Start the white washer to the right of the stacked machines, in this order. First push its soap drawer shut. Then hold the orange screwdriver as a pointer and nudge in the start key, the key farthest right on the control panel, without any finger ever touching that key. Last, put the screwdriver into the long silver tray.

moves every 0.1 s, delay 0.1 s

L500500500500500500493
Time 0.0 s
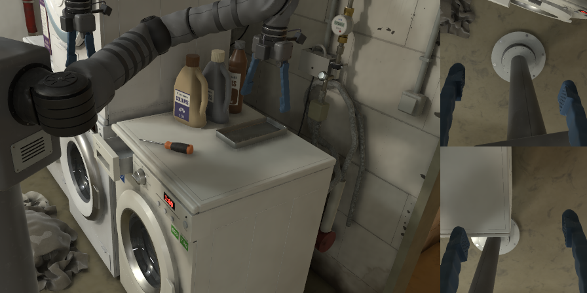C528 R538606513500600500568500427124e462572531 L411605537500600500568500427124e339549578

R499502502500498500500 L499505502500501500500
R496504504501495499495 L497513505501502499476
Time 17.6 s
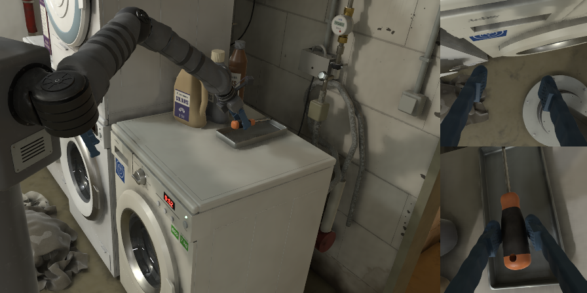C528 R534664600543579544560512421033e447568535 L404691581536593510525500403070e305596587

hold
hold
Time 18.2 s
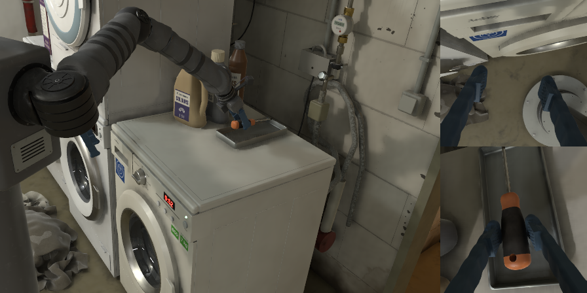C528 R534664600543579544560512421033e447568535 L404691581536593510525500403070e305596587

R499513500e499512503
R499522500e497520504
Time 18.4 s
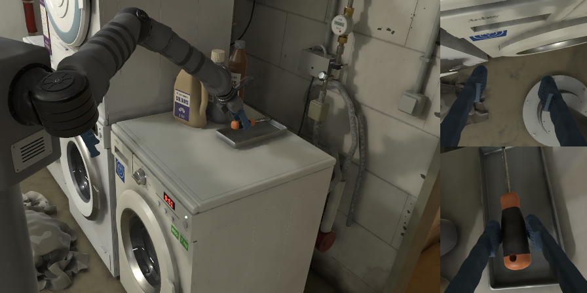C528 R534665600543579544560512421033e447568535 L404691581536593510525500403070e305596587

R499525500
R500521500
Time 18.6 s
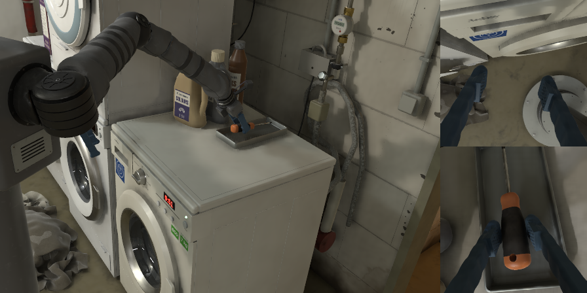C528 R534670600542579544560512421033e446573536 L404691581536593510525500403070e305596587

R501514500
R500507500
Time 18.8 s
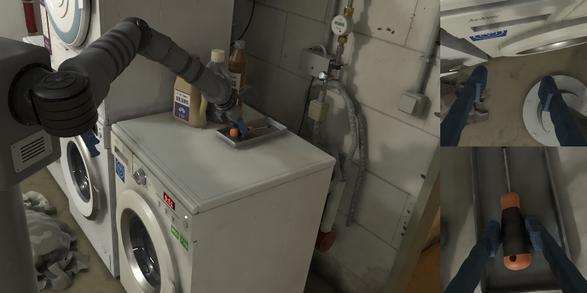C528 R534673600543579544560512421033e447574536 L404691581536593510525500403070e305596587

hold
hold
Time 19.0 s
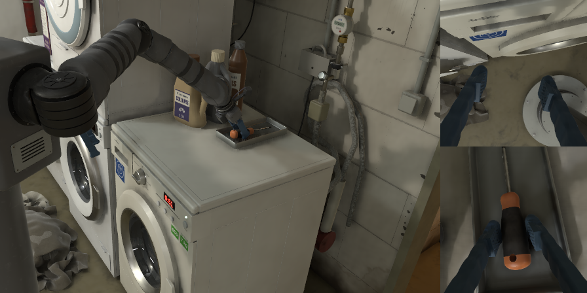C528 R534674600543579544560512421033e447575536 L404691581536593510525500403070e305596587

hold
R500501500500500500513
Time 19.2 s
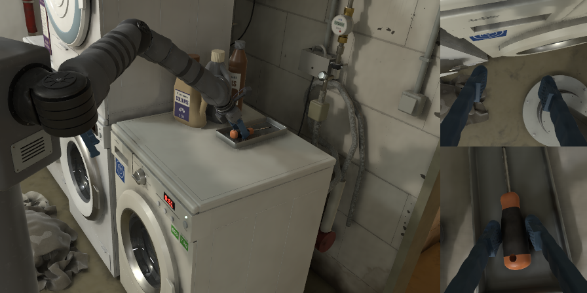C528 R534674600543579544560512421033e447575536 L404691581536593510525500403070e305596587

hold
hold
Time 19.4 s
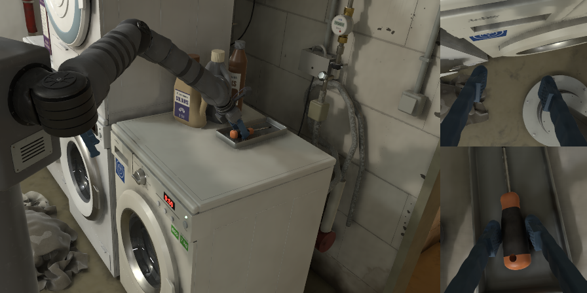C528 R534674600543578545560512421033e447575536 L404691581536593510525500403070e305596587

hold
R500500499500500501503
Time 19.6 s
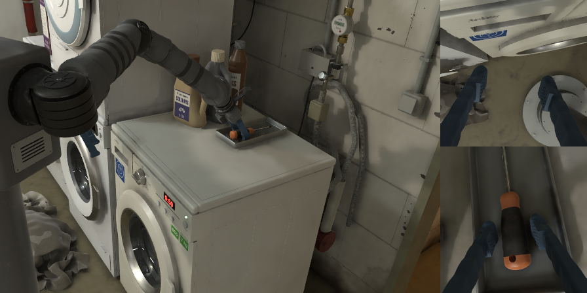C528 R534674600543579544560512421046e447576536 L404691581536593510525500403070e305596587

R499495498
R497488497500500500509
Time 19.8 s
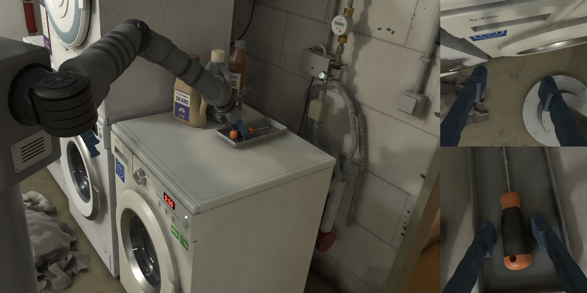C528 R534674600543579544560512421048e447576536 L404691581536593510525500403070e305596587

R491474492
R485461487
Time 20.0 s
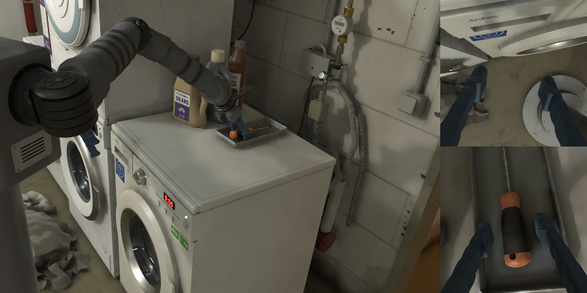C528 R533672600543579544560512421057e446574536 L404691581536593510525500403070e305596587

R486465487e483464495
R491478491e497471493
